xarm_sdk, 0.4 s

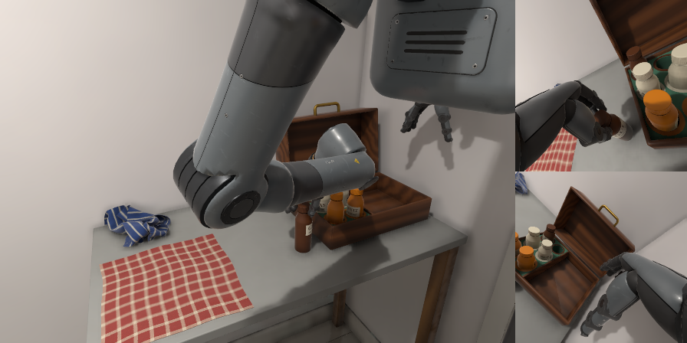R 322 -390 270, 0 0 -100, 100 0 0, 96, tips 17 -13 122, 29 106 124, 6 107 125, -18 107 121. L 400 -22 126, 0 -1 -100, -98 -17 0, 30, tips 17 -23 123, 25 -68 125, 6 -70 125, -15 -71 121. Camera -133 461 537, 77 -50 -40, -56 -83 -3
right.set_servo_cartesian([321.6, -389.9, 270.2, -180.0, 0.0, 90.0])
right.set_gripper_position(850)
right.move_thumb(16.8, -12.7, 121.9)
right.move_index(29.1, 105.9, 123.5)
right.move_middle(5.6, 107.0, 124.6)
right.move_ring(-18.0, 106.8, 121.1)
left.set_servo_cartesian([400.1, -22.0, 126.4, 179.9, -0.6, -80.1])
left.set_gripper_position(265)
left.move_thumb(17.0, -22.8, 123.5)
left.move_index(25.4, -68.1, 124.6)
left.move_middle(5.6, -70.4, 124.5)
left.move_ring(-14.7, -71.0, 121.4)

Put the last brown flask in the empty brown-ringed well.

right.set_servo_cartesian([321.7, -389.9, 270.2, -180.0, 0.0, 90.0])
left.set_servo_cartesian([400.1, -22.1, 126.5, 179.9, -0.6, -80.0])
left.set_gripper_position(87)
left.move_thumb(18.4, -39.6, 119.4)
left.move_index(24.3, -55.5, 122.0)
left.move_middle(5.6, -61.6, 123.4)
left.move_ring(-13.2, -59.1, 120.5)
